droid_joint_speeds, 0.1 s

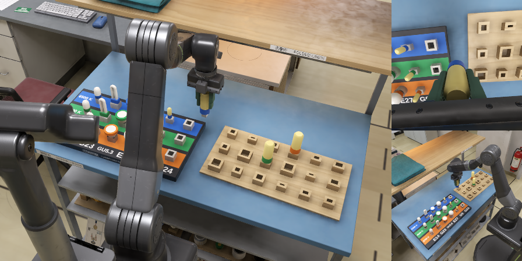R joints -9 39 77 0 65 10, 599 16 1053, 0 -1 -100, -2 -100 1, 32. Torso joints 527. Base. Camera -411 -335 1997, 66 25 -71, 36 -93 1

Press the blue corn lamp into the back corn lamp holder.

[-0.27, 0.18, -0.31, 0.00, 0.12, 0.27, 1.00, 0.000, 0.000, 0.000, 0.00]
